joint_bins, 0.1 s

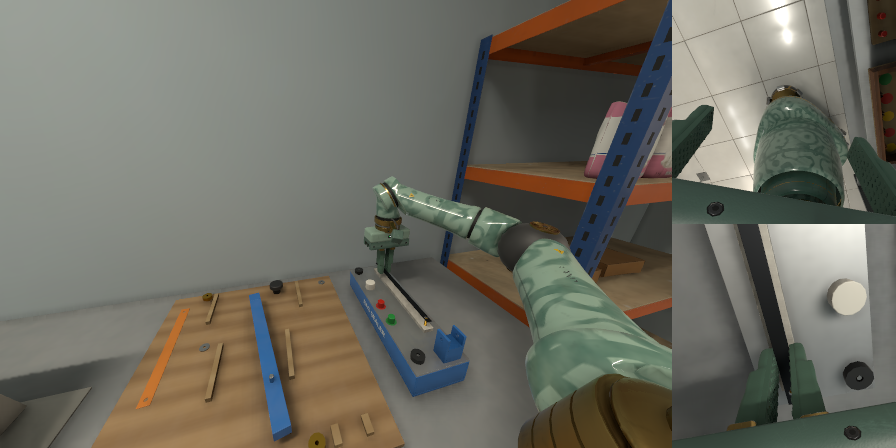R joints 124 78 -97 82 -131 123 -9, 506 -554 89, -1 0 -100, 50 86 0, 11. L joints 62 96 -35 144 141 -115 118, 330 350 63, -7 -1 -100, 49 -87 -3, 110. Torso joints 154. Base. Head -46 20. Camera 221 -67 424, 65 -67 -35, -72 -70 0

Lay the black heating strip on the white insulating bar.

126 129 128 128 129 126 129 16 128 128 128 128 128 128 128 255 128 128 128 128 128 128
